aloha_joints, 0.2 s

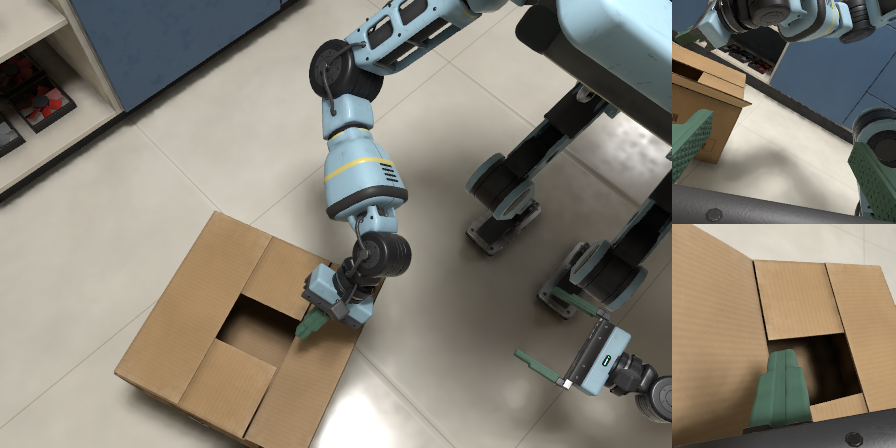R joints 79 32 -70 97 -2 -71 -138, 618 -182 353, 68 -14 -72, 30 -84 45, 0. L joints 19 23 -11 109 107 -62 93, 343 91 415, 18 -98 -7, -95 -19 25, 110. Torso joints 88. Camera 783 25 1332, -32 -29 -90, -72 70 3
[0.328, 0.405, -0.195, 1.910, 1.870, -1.079, 1.619, 1.00, 1.375, 0.560, -1.225, 1.699, -0.040, -1.243, -2.408, 0.00, 0.088]

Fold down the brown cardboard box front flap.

[0.328, 0.406, -0.195, 1.910, 1.870, -1.079, 1.618, 1.00, 1.365, 0.460, -1.256, 1.703, -0.095, -1.323, -2.389, 0.00, 0.088]
